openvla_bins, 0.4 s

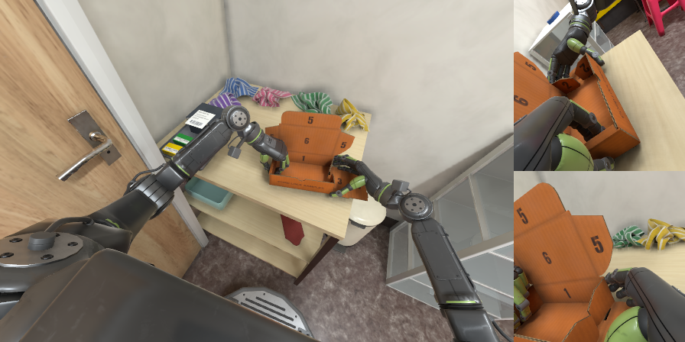R 241 14 631, -83 10 55, 19 -88 44, 96, tips 14 -19 119, 21 113 120, 4 111 122, -12 107 121, -24 94 106. L 59 -2 658, 9 61 79, -98 -10 19, 10, tips 15 -30 125, 23 -53 124, 6 -57 124, -10 -44 56, -22 -42 52. Base. Camera 1334, 0 -63 -78

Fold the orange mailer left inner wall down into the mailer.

128 128 127 128 128 128 255 129 127 128 128 127 128 128 128 128 128 128 128 128 128 128 126 133 132 121 126 127 0 128 128 128 128 128 128 128 128 128 128 128 128 128 128 128 128 128 128
